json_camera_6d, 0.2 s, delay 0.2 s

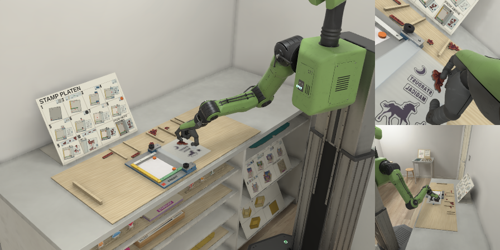R -2 86 1962, -2 88 47, -80 -29 52, 29, tips 16 17 107, 16 77 107, 6 43 74, -10 40 66. Base. Camera 1067, 2 -87 -49
{"arm": {"position": [-0.002, 0.086, 1.962], "rotation": [-0.593, 0.364, -0.718, -0.805, -0.292, 0.517], "gripper": 0.029, "thumb": [0.016, 0.017, 0.107], "index": [0.016, 0.077, 0.107], "middle": [0.006, 0.043, 0.074], "ring": [-0.010, 0.040, 0.066]}, "base": [0.000, 0.000, 0.000]}

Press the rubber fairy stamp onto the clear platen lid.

{"arm": {"position": [-0.002, 0.090, 1.965], "rotation": [-0.593, 0.356, -0.723, -0.805, -0.289, 0.518], "gripper": 0.028, "thumb": [0.016, 0.016, 0.107], "index": [0.016, 0.076, 0.108], "middle": [0.006, 0.043, 0.074], "ring": [-0.010, 0.040, 0.066]}, "base": [0.000, 0.000, 0.001]}
